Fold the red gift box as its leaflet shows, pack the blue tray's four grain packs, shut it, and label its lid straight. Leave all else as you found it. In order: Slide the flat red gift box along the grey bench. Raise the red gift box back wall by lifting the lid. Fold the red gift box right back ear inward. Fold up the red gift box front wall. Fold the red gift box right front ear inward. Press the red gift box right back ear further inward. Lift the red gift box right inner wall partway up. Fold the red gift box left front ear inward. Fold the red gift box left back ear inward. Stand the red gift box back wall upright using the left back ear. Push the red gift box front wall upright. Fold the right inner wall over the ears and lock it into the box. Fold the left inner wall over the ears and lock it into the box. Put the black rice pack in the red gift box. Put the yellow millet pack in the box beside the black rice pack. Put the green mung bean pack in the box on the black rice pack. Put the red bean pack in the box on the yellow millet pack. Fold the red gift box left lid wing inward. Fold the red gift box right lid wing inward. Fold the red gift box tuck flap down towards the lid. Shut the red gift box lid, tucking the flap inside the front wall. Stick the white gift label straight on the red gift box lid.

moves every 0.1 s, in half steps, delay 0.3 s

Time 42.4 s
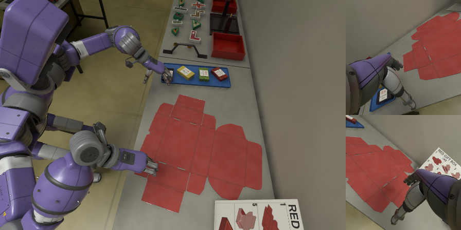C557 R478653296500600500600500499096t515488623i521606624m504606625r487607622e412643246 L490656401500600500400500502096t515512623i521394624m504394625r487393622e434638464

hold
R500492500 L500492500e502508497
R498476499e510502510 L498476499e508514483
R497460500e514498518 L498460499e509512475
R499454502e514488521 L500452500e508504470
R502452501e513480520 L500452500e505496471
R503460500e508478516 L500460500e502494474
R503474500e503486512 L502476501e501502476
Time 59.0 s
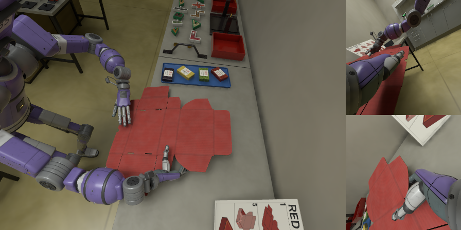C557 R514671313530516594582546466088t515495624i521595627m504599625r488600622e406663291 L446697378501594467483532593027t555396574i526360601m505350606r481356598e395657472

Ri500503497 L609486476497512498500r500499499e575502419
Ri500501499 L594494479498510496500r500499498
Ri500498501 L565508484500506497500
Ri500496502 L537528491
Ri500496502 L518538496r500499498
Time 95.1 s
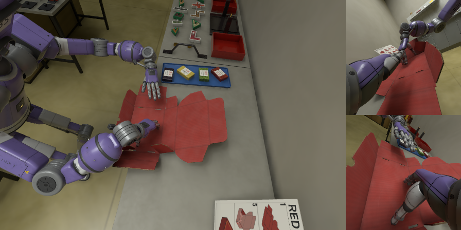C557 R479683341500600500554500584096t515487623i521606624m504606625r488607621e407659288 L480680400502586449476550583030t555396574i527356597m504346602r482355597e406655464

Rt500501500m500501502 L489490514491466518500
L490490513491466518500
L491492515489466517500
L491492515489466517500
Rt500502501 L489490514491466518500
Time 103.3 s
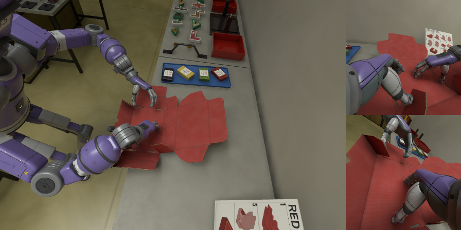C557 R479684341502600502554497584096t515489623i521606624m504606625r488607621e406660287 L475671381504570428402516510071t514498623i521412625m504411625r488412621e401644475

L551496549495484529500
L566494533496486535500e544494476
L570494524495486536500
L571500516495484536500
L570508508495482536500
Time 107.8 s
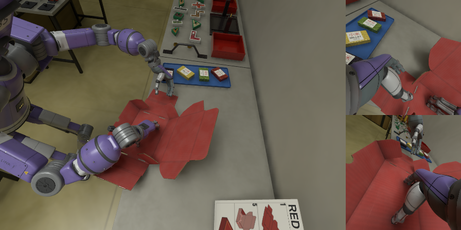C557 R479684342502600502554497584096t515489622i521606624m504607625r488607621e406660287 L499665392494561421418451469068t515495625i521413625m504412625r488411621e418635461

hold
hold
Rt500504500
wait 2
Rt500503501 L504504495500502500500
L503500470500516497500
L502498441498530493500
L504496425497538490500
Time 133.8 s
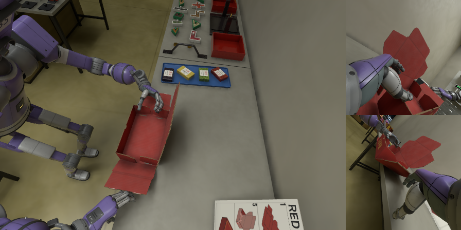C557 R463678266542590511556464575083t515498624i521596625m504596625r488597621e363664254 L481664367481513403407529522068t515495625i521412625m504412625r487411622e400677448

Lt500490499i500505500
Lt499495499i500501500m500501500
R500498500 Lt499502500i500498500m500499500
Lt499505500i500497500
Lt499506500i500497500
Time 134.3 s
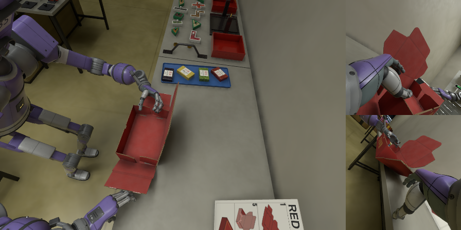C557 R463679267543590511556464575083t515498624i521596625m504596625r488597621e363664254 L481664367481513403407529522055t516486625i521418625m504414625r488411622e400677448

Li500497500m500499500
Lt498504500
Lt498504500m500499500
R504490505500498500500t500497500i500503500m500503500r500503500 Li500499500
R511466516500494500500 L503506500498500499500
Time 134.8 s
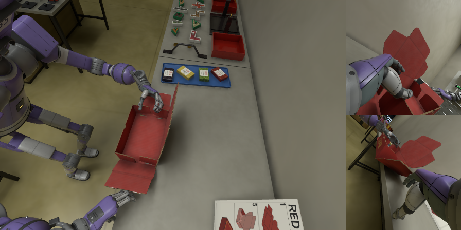C557 R463679267543590511556464575083t515498624i521596625m504596625r488597621e363664254 L481664367481513403407530522060t517489625i521414625m504413625r488411622e400677448

R515444529500490500500t500499500i500501500m500501500r500501500 L504506498t497503500
R518440539500488500500 L504506498
R519444547501488498500
R517448556502488497500 L503506500
R519454565504488495500t500502500i500498500r500498500
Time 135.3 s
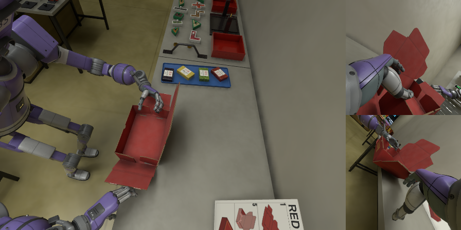C557 R465672270543590513553464577088t515495624i521598625m504598625r488599621e366662254 L481664367482512402407530521063t518491625i521413625m504413625r488411622e400678447

R517464566504488495500t500507501i500495501m500498500
R520474573504488495500t500511501i500493501m500497500
R520484573502488497500t500499500i500501500m500499500
R520492576504488495500t500497500i500502500r500497500
R518504572505488494500t500501500i500499500m500499500
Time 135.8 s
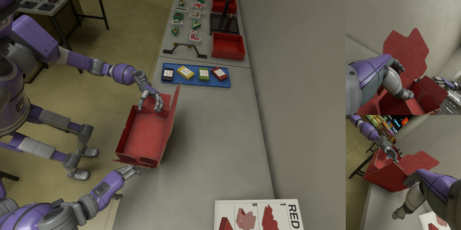C557 R469659285543588519543461581083t515498625i521595625m504597625r488597621e376660257 L481664366482512402407530521065t518492625i521413625m504413625r488411622e401678447

R519516570505486494500t501512500i500494500m500496500
R520526566505484494500t501522499i500490500m500493499
R519534560504484495500t501516499m500494500r500498500 L500508500
R516544548502482497500t499489499i501508499m500501500 L497508500
R513542533497482498500t499486500i501510499m500500501r500496500 L494510501
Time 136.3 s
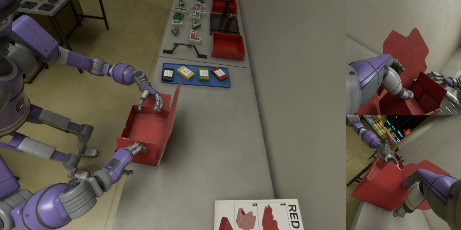C557 R474658304545585526532457584071t515505625i520588626m504594625r488594621e385663264 L481664366482512403407530521065t518492625i521413625m504413625r488411622e401678447

R507534518490488500500i501509499 L493510502
R502522507486494499500t500501500i501497500m500495500r500496500 L493510502500500503500
R500516503483498499500t500507500m500499500r500496500 L494510501
R500514503481500498500t501516499i500489500m500497499r500496500 L496512499
R499516502477500497500t502526496i500482500m500494499
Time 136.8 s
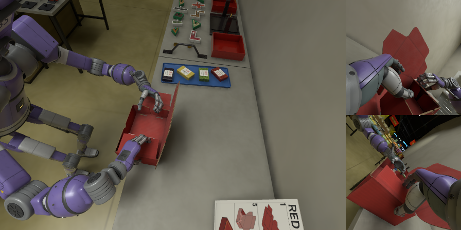C557 R478667315543584532518457588070t515506625i521591625m504589626r488590621e390666271 L480665367482512402407530521063t519490625i521413625m504413625r488410621e400678447

R499520502472500497500t503533493i500477499m500491499r500496500 L498510499
R500522507468500496500
R501522508465502496500t503525493i500480497m500489499r500493500
R501520506466502494500t502515496m500490499r500489500
R500520503469500494500t502506499i500490498r500488500
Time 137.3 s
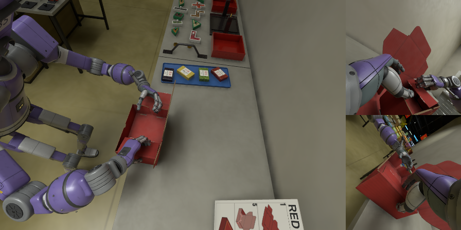C557 R478671315545588516517474595044t514522623i520580625m504581625r488585621e390664270 L479665367481513403407529522063t519491625i521413625m504413625r488411621e399678448

R500518503472500494500t502500501i500497499m500499500r500491500
R500518500474500495500t501500500i500500501r500499500
R500514497479500494500t500501499i500501500r500505500
R499512494484498495500t500491503i501504501m500498502r500499500
R499510492488498493500t501497502i500498500m500501501r500495500
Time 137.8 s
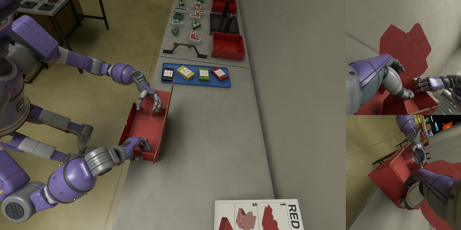C557 R478675315550586491517501599019t515534622i521566624m504570624r488570621e392662269 L479665367482513403407529521064t519492625i521413625m504413625r488411621e399678448

R500508490493498492500t501509499i500491499m500498500r500494500
R501506488499498492500t503524492i500483496m500495498
R501504486502498491500
R501504486503498492500t502522490i500480494m500495498
R500504487503498492500
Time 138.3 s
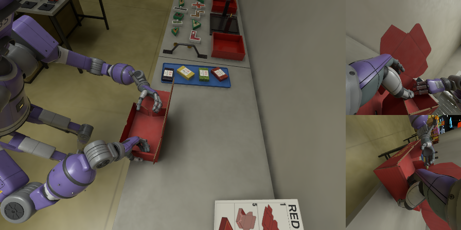C557 R478677314555581481516513598024t516532623i520571625m504570625r488568621e391662268 L479665367482512403407529521064t519491625i521413625m504413625r488411622e399678448

R500504487504498491500t502522490i499477493m500493498r500497500
R500502487504496491500
R501502486504496491500
R503500487503498492500t502523490m501493498r500499500
R502500491503498492500
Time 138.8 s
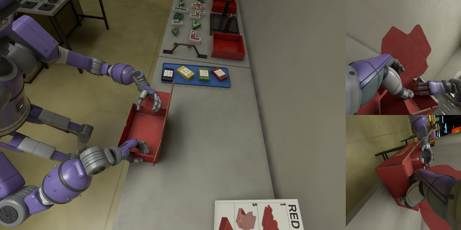C557 R477677312562577485514508599016t516537622i521571625m504567624r488566621e386664266 L479665367482512403407529521063t519491625i521413625m504413625r488412622e399678448

R500498493502498494500
R499496494502496494500i500478493m500493497r500498500
R501496496502496494500
R501498496502498494500t503520491m500493498
R500498497502498494500t502518492i499484495r500498500
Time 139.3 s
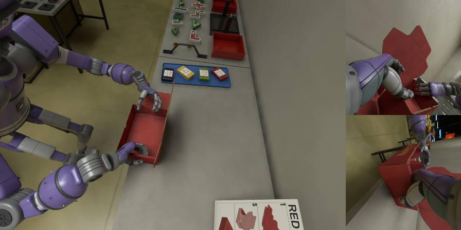C557 R478677310567573490511503599011t516540621i520567625m505565624r488564621e382665264 L479665367481513403407529521063t519491625i521413625m504413625r488412622e399678448

Rt501509497i499489497m500497500
Rr500496499
Rt502513495i499486496m500495499r500496498
Rt502516493i499485495m500494498r500496498
Rt503519491i499483494m500493498
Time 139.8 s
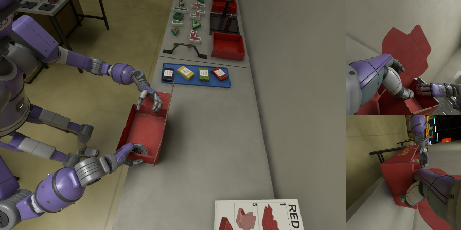C557 R477676310571570493509501600004t516543621i522562624m504562624r488562622e380666263 L479665367482513403407529521063t519491625i521413625m504413625r488412622e399678448

R503500500502498501500t503521490i498483493m500493497
R502500501506494499500t503522490i498482493m500492497
R502498501508490499500t503522489
R502498504511490499500i500482493
R502498507511490499500
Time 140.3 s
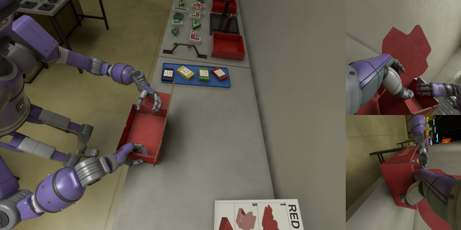C557 R478676310570571494508501600004t516543621i521561625m504561624r487561621e381666263 L479665367482513403407529521063t519491625i521413625m504413625r488412622e399678448

R501500508511488499500
R501500506510490497500
hold
hold
hold
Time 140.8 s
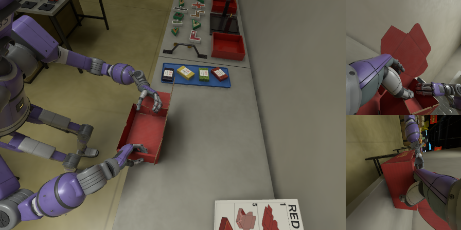C557 R478676311571570507498492600003t516542622i522561625m504561624r487561621e381666264 L479665367482513403407529521064t519492625i521413625m504413625r488411622e399678448

hold
hold
R498506506494502501500t503520491i498484494m501494497
R500512507490508503500t502515494i498487495m501495498
R500514507489512501500t502511496i499489496m500496498r501498500
R501516506489514501500t501509497i500490497m500497499r501499500
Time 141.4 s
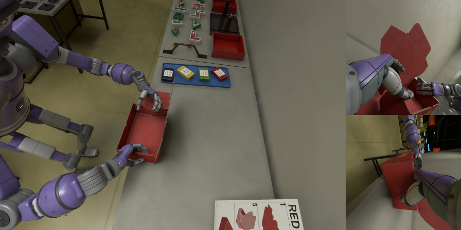C557 R478676311572569508498491600003t516542622i522560625m504561624r487561621e381667264 L479665367482513403407529521064t519492625i521413625m504413625r488411622e399678448

R499520504490510503500t501508497i500492497m500498499
R499524502t502507498i499493498
R500528500t503506498i499494498m500499500
R500530500i500495499r499500500
R500534500i500496499m500501500
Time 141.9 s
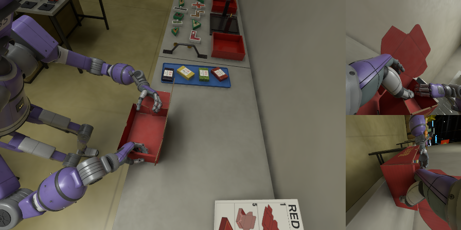C557 R478678312571570495507500600005t514540622i521560625m504560624r488560621e381667264 L479665367482513403407529521064t519492625i521413625m504413625r488411621e399678448

R501538498t502508498i501495499
R501538498
R501538498i500496498
Rt502508497
R501536498495498496500
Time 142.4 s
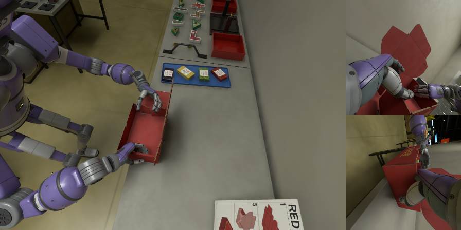C557 R478680312570571495508499600006t514539623i521559625m504561624r487560621e381667265 L479665367482513403407529521063t518491625i521413625m504413625r488412622e399678448

Ri500496499
Rt503507498
Rt502506498i500497499 L502508497
R501526498498498496500t501502499i500499499 L502506491
R501518498t500499500i500501500 L501502486m500499500
R502508501498500496500t500499500i500501500m500502500r500502500 L501484486t497504499i500499500r500499500
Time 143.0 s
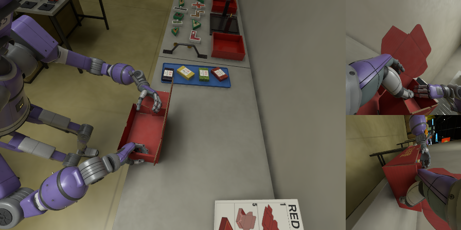C557 R478680312569572494508500600007t513538623i521559625m504561624r487560621e381667265 L479665367482512403407529521063t518491625i521413625m504413625r488412622e399678448

R502496501500500500500t500499500i500502500m500503500r500503500 L502464494i500498500m500498500r500498500
R504472501501500511500t500498500i500503500m500503500r500503500 L509458524505496504500t499509500i500492500m500492500r500492500e511466539
R507446500501500526500t500497500m500502500r500503500 L515466559511492506500t500513500i500487500m500487500r500489500e502452560
R508432503499500534500t501496500r500503500 L519480587514488508500t500515498i500487499m500484500r500488500e490448568
R509432502501502538500t501495501i500501501m500500501 L522488600517486508500t500510498r500492500
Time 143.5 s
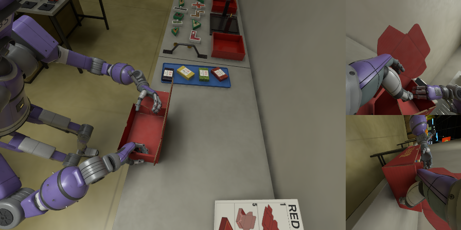C557 R478680312567574495508500600010t513536623i521561624m504563624r487562621e382667265 L479662365481512403407529522068t515494624i521412625m504412625r488411622e400677449

R509436504502504540500t501495501i500502501m500501501r500502500 L519494600521488506500i500495499r500493500
R507446513503508535500t501494501i500504501m500503501r500503500 L514498587520490500500r500496500
R505466529504516531500t501490500i500509500m500509500r500509501 L506502565523494490500
R506488542507522528500t501488500i500511500m500511500r500511501 L495508539526498479500
R507500550509528524500r500508500 L492508527526500472500
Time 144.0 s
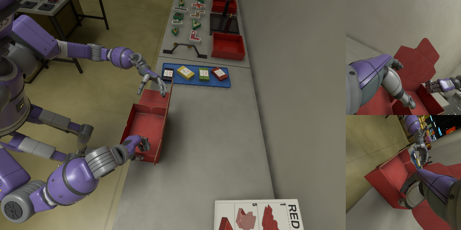C557 R479665313542591495509501600019t514530624i521564625m504565625r487566621e398653269 L484657386490525404403521515096t515511623i521396624m504394625r487395622e398664465

R506502555510530523500 L491510525526502469500
R503506555510530523500 L489510524525502471500
R504508554507530523500i500501500 L489512524528502471500
R505522546507526520500 L490510523528502471500e481486518
R505542536506520515500 L490510523526502469500e481488518
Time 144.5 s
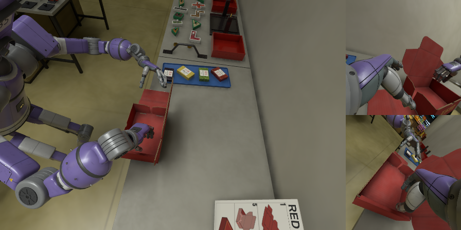C557 R479661324517599496529499596044t515517624i521576625m504576625r487577621e407648278 L484659398499546411408534519096t515512623i521394624m504393625r487393622e394659471

R503572520504510508500 L489510524525502471500
R500594507 L487512523526502472500
R500582500 L489510521526502472500
R498562499 L489512521526502469500
R500540500e489512494 L489512524526502469500
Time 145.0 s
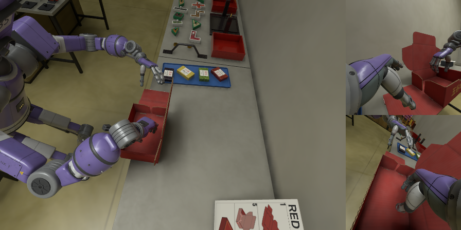C557 R479670335500600500548500588045t515517624i521577625m504577625r487577621e410652285 L481662405514565425420552531096t515512623i521394624m504393625r487393622e388657476

R500524500 L489512524526502472500
R501514498 L486512525526502472500
L485518526525504474500m500501500r500501500
L474528533520510480500
R500514497 L464540543517516491500
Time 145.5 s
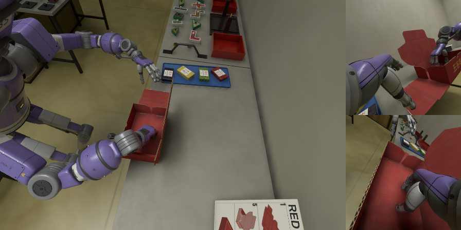C557 R479684335501600500548499588045t515516624i521576625m504577625r487577621e406658284 L479665412532575442436562546096t515512623i521394624m504393625r487393622e382655479

L450552555516522499500
L441558561514528505500
L436564564511532509500
Rt499501501i500502500 L441562561510530510500e482498504
L465538536507518508500
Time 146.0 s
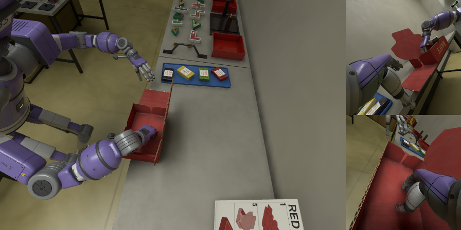C557 R479684335500600500548499588045t515516624i521576625m504577625r487577621e406657284 L470674423538579452452561563096t515512623i521394624m504394625r487394622e373658481

L487514513
hold
hold
hold
hold
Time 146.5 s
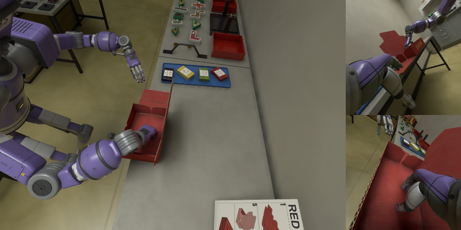C557 R479684335500600500548500588045t515517625i521577625m504577625r487577621e406657284 L458685434524584452462554576096t515512623i521394624m504394625r487394622e368658481

Ri500500501 L501500498
hold
Rt499500500 L500500500
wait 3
Rt499501499
hold
Rt498501499i499501499
hold
Rt499501500
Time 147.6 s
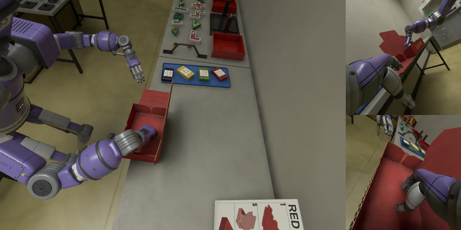C557 R479684335500600500548499588045t515516625i521577626m504577625r487577621e406657284 L458685434524585452462553576096t515512623i521394624m504394625r487394622e368658482

hold
Rt500502500
Rt500506500i500497500m500499500
Rt501510499i500495500m500498500 L506498495499498504500t500497501i500503501m500503500r500503500
L519492479493492515500
Rt501508500 L531486466489484524500t500494501i500503501m500503500
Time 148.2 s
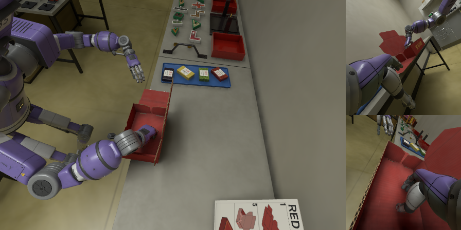C557 R479684335500600500548500588045t515517624i521577625m504577625r487577621e406657284 L458685434524585452462553576096t515512623i521394624m504394625r487394622e368658482

Rt500501500i500497500 L535484461487480530500t500494501m500501500r500504500
Rt500497501i500498500m500501500 L534484458488480531500t500489502i500506501m500503500r500506500
Rt500496501i500499500 L534484458487480530500t500497500i500503500m500504500r500502500
Rt499495501 L536484460487480530500t500496500i500504500m500505500r500504500
L536484460486478532500i500503499m500505500r500504500
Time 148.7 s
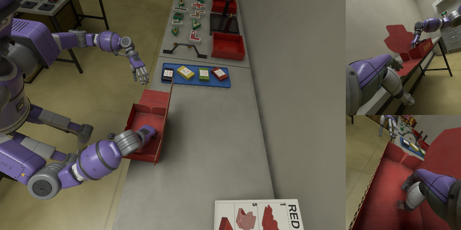C557 R480684335501600501548499588036t516524623i521576625m504575625r487577621e406658284 L463682427514584448444550566092t515505624i521398625m504398625r487399622e373656482

L535484461487478530500t500496500i500504500m500505500r500504500
Rt499494501i500500501m500501501 L533484460487480530500i500504500m500505500r500504500
L533484460485480529500t500496500i500505500m500505500r500504500
Rm500501500 L535484461485480529500m500505500r500504500
Ri500501500 L535486461487480530500t500497500i500501500m500501500r500503500
